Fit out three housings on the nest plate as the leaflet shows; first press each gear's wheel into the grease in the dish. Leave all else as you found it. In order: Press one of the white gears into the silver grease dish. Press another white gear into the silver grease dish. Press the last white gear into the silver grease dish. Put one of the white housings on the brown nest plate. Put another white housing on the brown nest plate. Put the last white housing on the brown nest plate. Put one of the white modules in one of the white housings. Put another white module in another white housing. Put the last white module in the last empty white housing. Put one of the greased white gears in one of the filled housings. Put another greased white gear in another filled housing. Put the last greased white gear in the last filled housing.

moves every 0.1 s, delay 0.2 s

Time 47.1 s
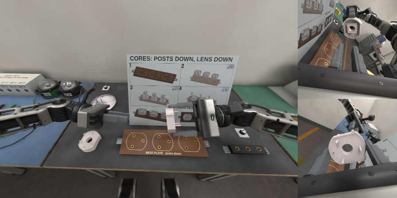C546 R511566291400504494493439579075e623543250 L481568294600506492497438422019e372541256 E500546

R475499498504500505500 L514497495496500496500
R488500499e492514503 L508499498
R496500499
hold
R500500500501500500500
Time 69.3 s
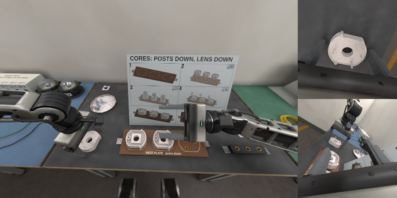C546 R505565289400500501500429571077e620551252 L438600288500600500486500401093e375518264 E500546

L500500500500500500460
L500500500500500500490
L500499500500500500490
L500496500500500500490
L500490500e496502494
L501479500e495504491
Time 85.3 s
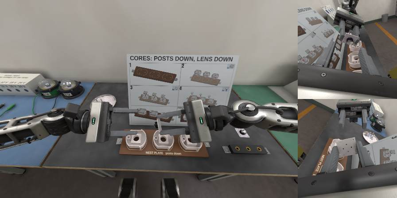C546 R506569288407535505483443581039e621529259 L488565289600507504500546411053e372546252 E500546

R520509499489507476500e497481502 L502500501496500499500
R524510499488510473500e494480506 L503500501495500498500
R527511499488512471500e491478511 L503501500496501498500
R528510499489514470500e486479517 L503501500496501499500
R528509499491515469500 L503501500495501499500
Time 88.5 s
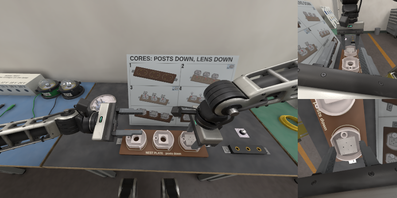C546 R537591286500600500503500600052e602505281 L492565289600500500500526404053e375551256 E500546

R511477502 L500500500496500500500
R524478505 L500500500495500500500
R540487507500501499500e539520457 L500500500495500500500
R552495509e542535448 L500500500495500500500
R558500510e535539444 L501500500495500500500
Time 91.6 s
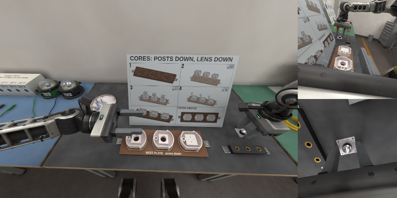C546 R599600297500600500505500600034e627530233 L492565289600500500500501400053e375550257 E500546

hold
R500495500 L500500500501500500500
R500488500 L500500500504500500500
R498476500500501501500 L500500500507500500500
R493466499500502503500 L500500500509500500500
R479466498499504509500 L500500500511500500500
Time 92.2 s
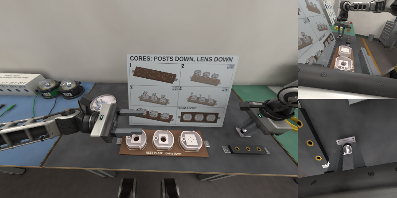C546 R599598297500600500504500600020e627530232 L492565289600500500500503400053e375550257 E500546

R462472497498507517500 L500500500512500500500
R446480496497511524500 L500500500512500500500
R436487495496513529500 L500500500512500500500
R432490494495513531500 L500500500512500500500
R432489494493513532500 L500500500512500500500e500499501
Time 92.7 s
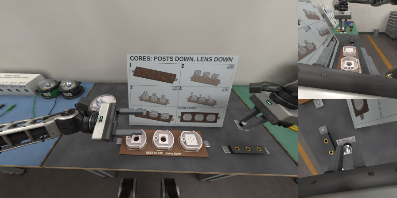C546 R583582296476597499516504599020e627530231 L492565289600500500500524403053e375551256 E500546

R432488494491512532500 L500500500512500500500
R432487495490511532500 L500500500512500500500
R433487495489510532500 L500500500512500500500
R435486494488509532500 L500500500512500500500
R438485494488507531500 L500500500511500500500
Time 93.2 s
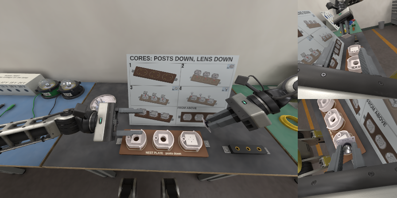C546 R545575293426568499528532591020e627529235 L492565289600500500500546411053e375551256 E500546

R441486495488506529500 L500500500511500500500
R444488496488504526500 L500500500511500500500
R447490497489503524500 L500500500510500500500
R458493498492503518500 L500500500508500500500
R472496499495502510500 L500500500506500500500
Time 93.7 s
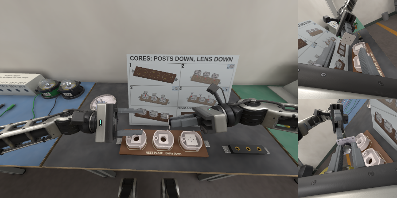C546 R512567290402518499511563577020e623531255 L492565289600500500500564424053e375553255 E500546

R486499499498501504500
R495501500
R499500500
hold
hold
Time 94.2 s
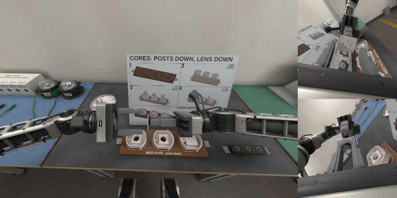C546 R498565290400500500500571571020e617543265 L492565289600500500500571430053e375554254 E500546

L504500500
L509499499
L511499499
L510499499500501500500
L506499500
hold
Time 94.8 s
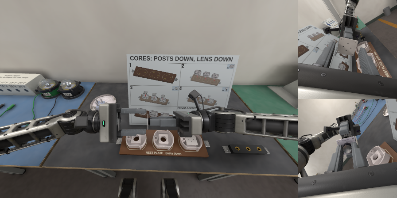C546 R498565290400500500501571571020e617543265 L495565289600500500500571430053e377555257 E500546

hold
L500501500500500500460
L500501500500500500460
L500500500500500500460
R500500500
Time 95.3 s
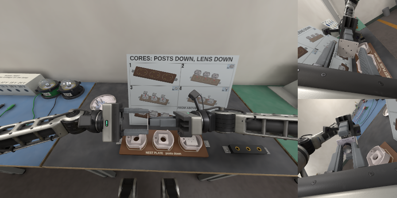C546 R498565290400500500501571571020e617543265 L497565289600500499499571430041e378556258 E500546

hold
hold
R500500500500500500516
hold
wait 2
R502500500
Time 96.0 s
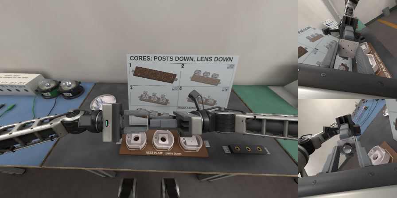C546 R498565290400500500501571571036e617543265 L497565289600500499499571430039e378556258 E500546

R510500500 L498500500
R522501500501500498500e510484485 L496501500499500501500
R537502500503501494500 L496502499498499504500
R550504501505502490500 L498503499496499508500
R559506500507502486500 L503505499494499513500
R562507501508503483500 L507506500493499516500
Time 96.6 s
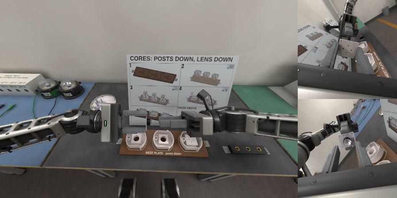C546 R508566290400505501504569572036e622536257 L496565289600503499498570429039e377554257 E500546

R561507501508503482500 L508506500493499516500e505464528
R560507501508502483500 L507506499492498516500e509461528
R559507502508501484500 L507506499492497516500e513457529
R558506502508501484500 L507506500493497515500
R554505502507501484500 L506505500494497514500e526440528
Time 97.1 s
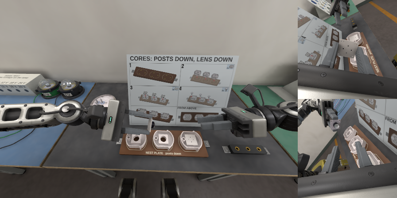C546 R541569290406533509526553580036e627530225 L499569288595530500482557420039e378537270 E500546

R550505501507501486500 L505505500494497514500e533434524
R549504502507500487500 L505505499494497513500e548423519
R551505508507499486500 L505505500494496515500e562418511
R552506517508499484500 L504506502494494517500e562432501
R544507532509499485500 L505506501494493518500e554452496
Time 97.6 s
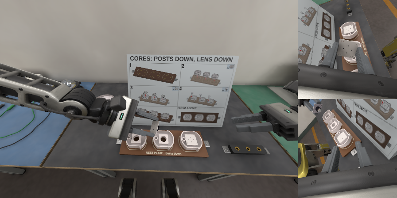C546 R570571290418555517540532586036e624529210 L502571288584554499473542413039e396503284 E500546

R535508547508499486500 L506506500494494518500
R528509557507498487500 L506506500494494517500
R522510560506498488500 L506506499495494517500e536482494
R513511561505499491500 L506504499496493517500e533487495
R504512562503500495500 L506504499496493517500e532490496
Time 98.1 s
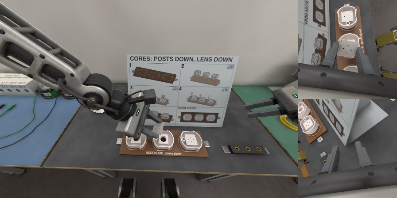C546 R593576310435572524543508590036e627529225 L505575288562578500473522406039e424478283 E500546

R496513563 L505505499496492517500e533493496
R491514562501500499500 L505505499497492517500
R485514556 L505504499498492517500
R479513548e476503549 L505503499498492517500
R472512538 L505504499498493517500
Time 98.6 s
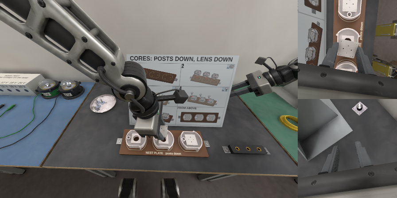C546 R595582343441576526542501591036e622530257 L508578287533595501482507402039e442472280 E500546

R466511529 L505505499499493516500
R464511523 L504508499499494512500
R466510520 L502511500500496507500e518509503
R473508515 L500512500500498503500e509509506
R483505510 L500509500e503508507
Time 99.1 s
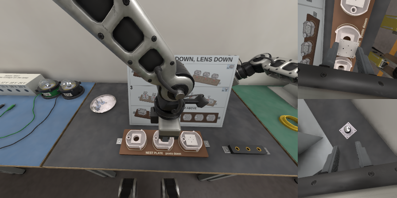C546 R580589362441576527542500591036e610532277 L511581287503600500495500400039e460473278 E500546

R492502505 L501505500
hold
hold
hold
R496505502 L500505501
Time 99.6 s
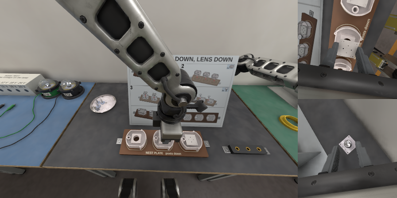C546 R572591367442576527542500591036e606534282 L511585287500600500497500400039e462477281 E500546

R493511503 L500510501e502508507
R489515504 L500512501e502510509
R488516505 L500512501e502509508
R490513504 L500510500e502508506
R494508503 L500507500e501507505
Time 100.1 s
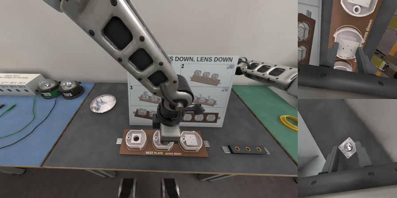C546 R568596369441576527542500591036e604536284 L511589287500600500497500400039e463479283 E500546

R498504502 Le500504503
hold
hold
L500501499
R500499499500501500464 L501500500500501500513
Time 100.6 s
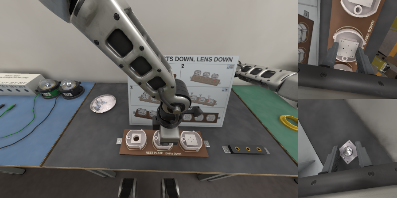C546 R566599370442576527542500591036e602538286 L511591287500600500497500400039e463482285 E500546

L500500500
R500500500500500500500
hold
R500499500 L500499500
R501496500 L500494500
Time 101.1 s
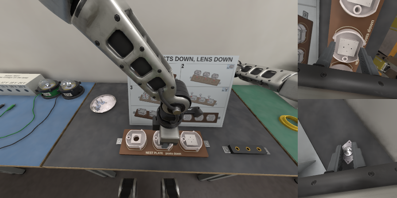C546 R566599370442576528543500590020e602538285 L511591287500600500496500400052e463482285 E500546

R503491499 L500488500e489498502
R510486495 L500480500500499498500e479497504
R518483491 L499474500499498496500
R527484486 L497477501499497491500
R534486483 L495484501498496487500
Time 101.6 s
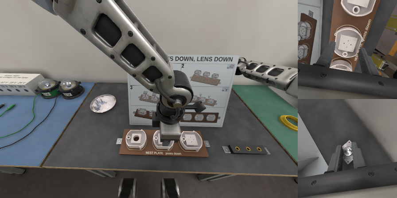C546 R569594368442576528543500590020e604536284 L511584287503600500497500400052e458481286 E500546

R537486482 L494489501497495484500
R537487480 L494492501497495483500
R534488476 L494493501497495483500
R530487471 L495493501497496483500
R522486460 L494493501496496482500
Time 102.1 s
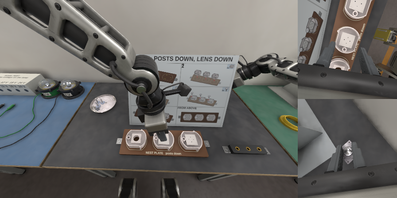C546 R588587358442576528543500590020e613532273 L508577288530595497505495400052e438478286 E500546

R514486449 L493493501496496482500
R510486443 L493492501496496483500
R507485441500499501500 L494491501495497483500
R499486440500497504500 L494491502495497483500
R491486441501494507500 L493491502495497483500
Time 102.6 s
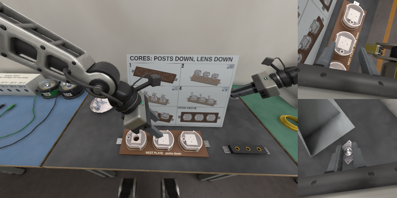C546 R598579332442576528543499590020e625529249 L505572289560580494509485402052e415486286 E500546

R482486442502491512500 L493491501495498482500
R474486443503489516500 L493491501495498482500
R468486447504488518500 L493491501494498483500
R463485454505487518500 L493491501494499483500
R454485469507487519500 L492491502494500482500
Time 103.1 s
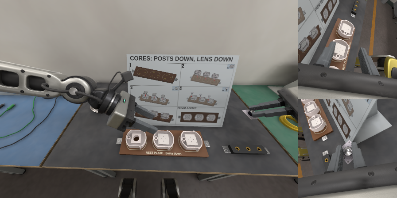C546 R589571300425562522530502595020e626528219 L501567289583554490507473404052e390512282 E500546

R445485483508487520500 L491490502494500482500
R440485493509487521500 L491490501495500483500
R438485498510488521500 L491491501495500483500
R437485500511489520500 L491490501494501482500
R437485501512490519500e504509542 L491490502494501482500e498516490
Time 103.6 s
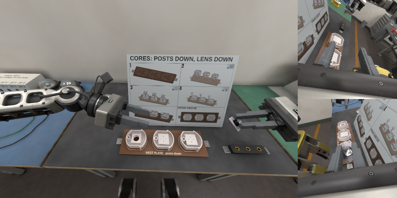C546 R561562288404528508506493600020e625528214 L496562290596523487496462408052e378537270 E500546

R438486501513491519500e502504552 L491490501495501482500e499520488
R439486501513493519500e498498563 L491489501495501482500
R439487501514494518500e490500568 L490490501495502482500
R440487501514495517500e482508569 L492490501495503483500
R442488500513496516500e477521561 L498491500496502487500
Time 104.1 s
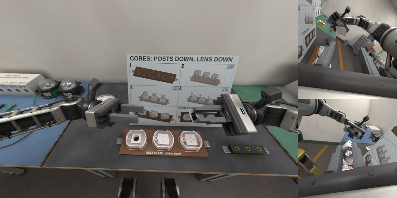C546 R526554288401492493496469595020e626530240 L491556291598488484480456412052e377549262 E500546

R447489499511498514500e474532548 L504492499498501492500
R461491499507499509500e479529530 L508495498499501496500
R476494500504500504500e487520515 L508497498
R489498500502500502500 L505498498
hold
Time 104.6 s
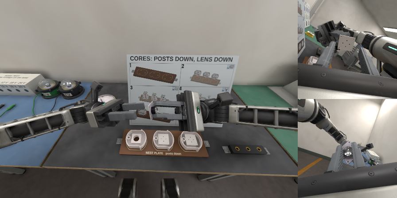C546 R500548288406471483499451587020e615541269 L492552290594470482470456415052e380556262 E500546

hold
hold
L505498499
L509496497
L510495497
L509496498
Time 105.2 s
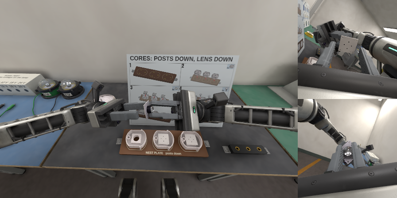C546 R498548288406470483500450586020e613544271 L493551290594470482470456415052e380557263 E500546

L506498499
hold
hold
hold
L500500500500499500460
L500500500500499500460
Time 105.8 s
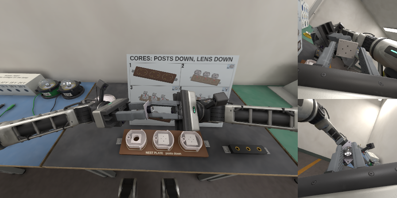C546 R498548288406470483500450587020e613544270 L497549289594470482470456415052e382558265 E500546

L500500500500500500460
R500500501 L500500500500500500490
L500500500500500500490
L500500499500500500490
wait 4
R500500501500501500518
L500500500
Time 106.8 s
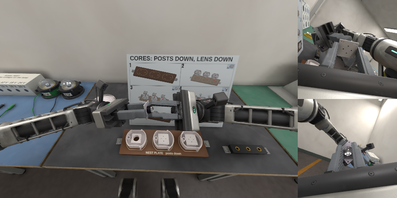C546 R498548288406470482500450587020e613544271 L497549289594470483471456415039e382558264 E500546

hold
hold
R504501500 L499500500
R510503501e505502491 L496501501500500501500
R516506503501500499500e508504485 L494505501501500505500
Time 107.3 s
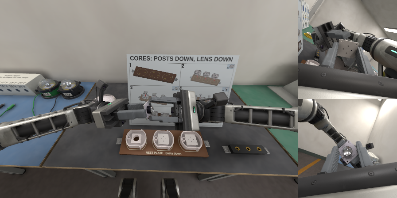C546 R498548288406470483501450587038e613544270 L497549289594471483471456415039e382558265 E500546

R521508503502501498500e511500481 L494510501503499511500
R520510502502502497500e511498481 L496514499506498519500
R515509501503503496500 L498517498508497527500
R512508500504504495500 L498519499510498531500
R511508500504504495500 L497519500510499531500e497464509
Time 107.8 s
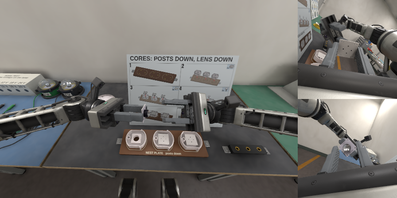C546 R508552289405474485501448585038e618544262 L494555289598493484483456412039e378551263 E500546

R510509500504504496500 L496519500510499531500e502466512
R510509500504504496500 L495520499510500532500e508461519
R511509500504503495500 L495520499510502533500e515459525
R511509501504503495500 L493519500510503534500
R511508501504503495500 L492518501510504534500
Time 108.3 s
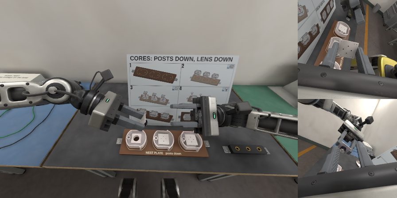C546 R514557289402484491502441581038e622541255 L493565288584552489505472404039e378530269 E500546

R511508500504503495500 L492517501509506533500
R512508500504504496500 L491516500508507533500
R512508500505504496500 L490515500507507533500e552463529
R511509499505503496500 L491515499506508530500e554470525
R510509500504502496500 L493518499504507525500e551481520
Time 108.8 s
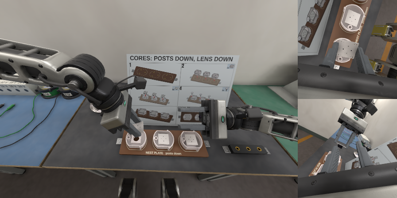C546 R520561289400493496502435576038e624537248 L488575288535593496506494400039e395509286 E500546

R509507501503502496500 L495518500503505518500e540493515
R507505500503502497500 L497515500502503510500e523500509
L498511499500502504500e510503505
R501501500 Le503502502
hold
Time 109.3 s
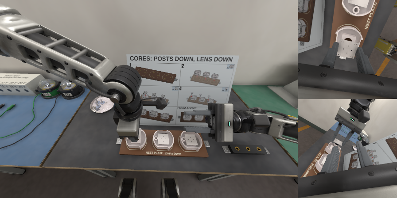C546 R525565289400500500500429571038e626535243 L485584288500600501497501400039e418500296 E500546

hold
hold
L501505499
L501510499
L501512500
L501512500
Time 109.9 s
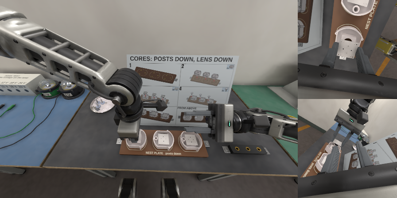C546 R525565289400500500500429571038e626535243 L485586288500600500496500400039e420501297 E500546

L500510500
L500506500
L500503500
hold
hold
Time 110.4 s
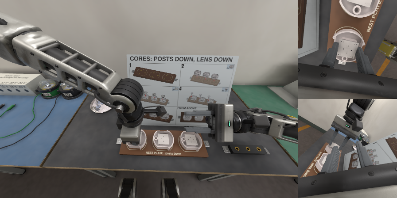C546 R525565289400500500500429571038e626535243 L485591288500600500496500400039e421505299 E500546

L500501500500500500513
hold
hold
hold
R499500500 L500497500
R497500500 L500492500
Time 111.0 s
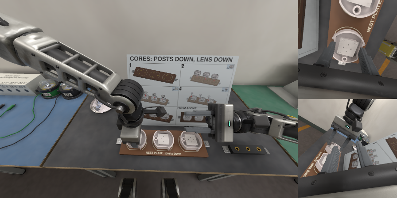C546 R525565289400500500500429571038e626535243 L485591288500600500496500400052e421505299 E500546

R493500499 L497484502
R490500499 L492476506
R488500500 L481477514
R487500501 L468485524
R487500501 L459493531e458503478
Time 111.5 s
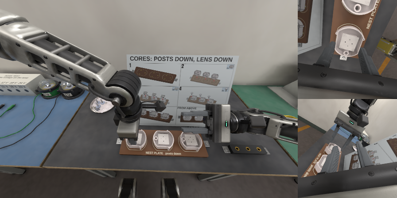C546 R522566289400500500500429571038e625536244 L483585289500600500496500400052e417502296 E500546

R487499500 L454497535e459506476
R487499499 L454500538e465510479
R487500500 L456502541e473511483
R487501500 L459503544e483511489
R487500500 L462503546e489511494
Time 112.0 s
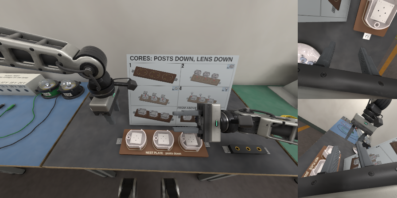C546 R515565289400500500500429571038e624539249 L462580306501600500496500400052e396504285 E500546

R487500500 L463504547e495509499
R487500500e496510507 L463505547e500508503
R487500500e495511506 L468508542e504508506
R487500500e495509508 L477513532
R490500500e496507506 L486516521
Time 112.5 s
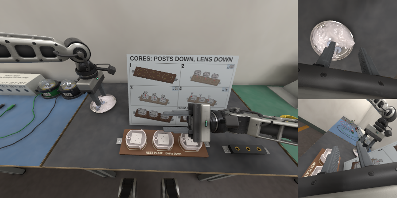C546 R508565289400500500500429571038e622543254 L440582331500600499496499400052e390509282 E500546

R493500500e498506503 L494515510
R496500500e498504502 L499510503
hold
hold
hold
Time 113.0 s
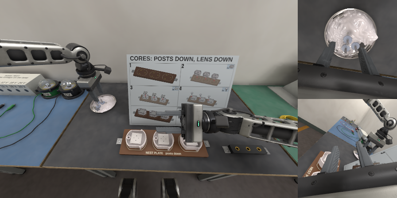C546 R503565289400500500500429571038e619547257 L432589341500600500496500400052e392514285 E500546

hold
L500500500500500500467
hold
hold
hold
L500501500
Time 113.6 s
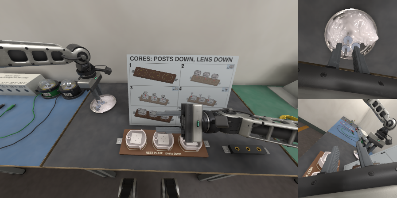C546 R503565289400500500500429571038e619547257 L433589341500600500496500400019e392514285 E500546

L501505500
L502510499
L501516499
L501518500
L501514500
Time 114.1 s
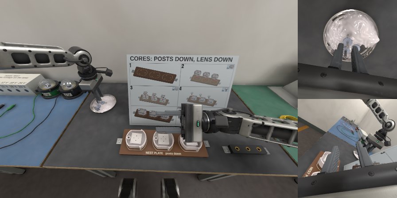C546 R503565289400500500500429571038e619547257 L433592341500600500496500400019e393515286 E500546

L501509500
L500504500
L500501500
hold
hold
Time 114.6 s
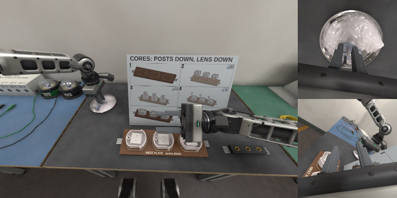C546 R503565289400500500500429571038e619547257 L433598341500600500496500400019e393518287 E500546

L500500500500500500481
hold
hold
hold
L500497500
L500493500
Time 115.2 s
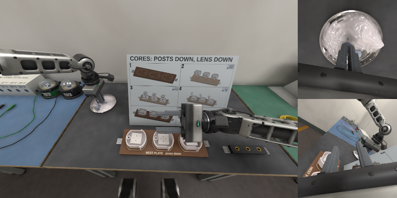C546 R503565289400500500500429571038e619547257 L433598341500600500496500400005e393518287 E500546

L501483499500500499500
L503471497500499497500
L510466491499496492500
L522469483499492485500
L531475475497488478500
